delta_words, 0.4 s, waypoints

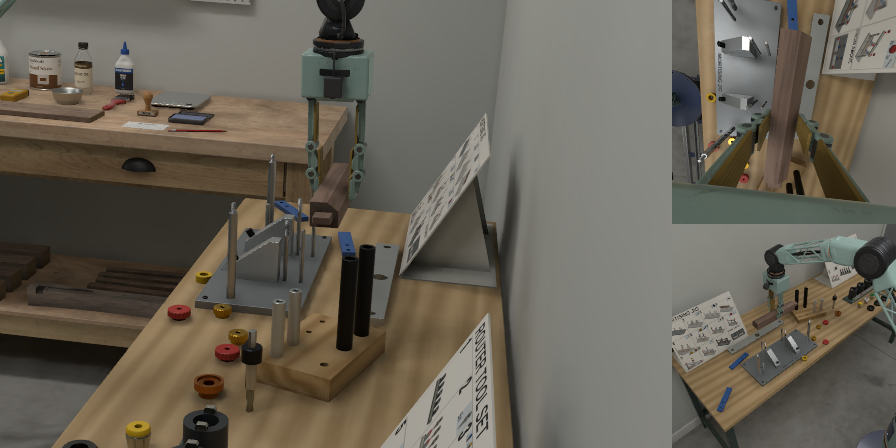R 30 494 1783, 4 100 0, 99 -4 -15, 49. Camera 1558, 2 30 95, 100 -6 0

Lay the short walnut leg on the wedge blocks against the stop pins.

R left 65 up 41 away 34 tipnear 2 tipright 10 close 10
